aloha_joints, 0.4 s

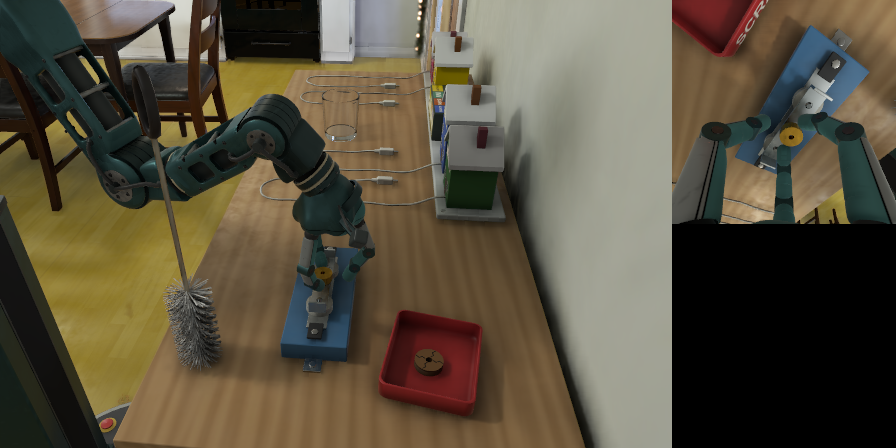R joints 35 24 99 12 -85 165, 481 -253 68, 0 0 -100, -96 29 0, 39, tips 0 -27 153, 24 14 153, -25 15 153. Torso joints 845. Base. Camera 359 -867 584, 17 81 -57, 98 -21 -1
[0.610, 0.414, 1.735, 0.203, -1.479, 2.883, 0.27, 0.000, -0.027, 0.153, 0.024, 0.014, 0.153, -0.025, 0.015, 0.153, 0.845, 0.000, 0.000, 0.000]

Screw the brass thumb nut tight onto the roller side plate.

[0.604, 0.378, 1.796, 0.198, -1.502, 2.890, 0.26, 0.000, -0.027, 0.152, 0.023, 0.014, 0.152, -0.023, 0.014, 0.152, 0.845, 0.000, 0.000, 0.000]
